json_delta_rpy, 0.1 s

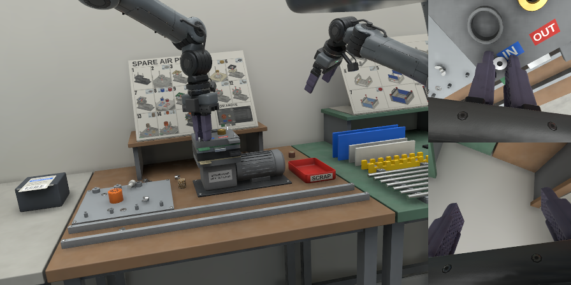R 416 -288 1135, 60 -8 -79, -17 96 -23, 94. L 408 173 1037, 0 0 -100, -90 -43 0, 17. Base. Camera -491 621 1268, 85 -46 -24, -49 -87 -9

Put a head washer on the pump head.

{"left": {"position": {"x": 0.3, "y": 0.6, "z": 4.0}, "grip": 0.12}}
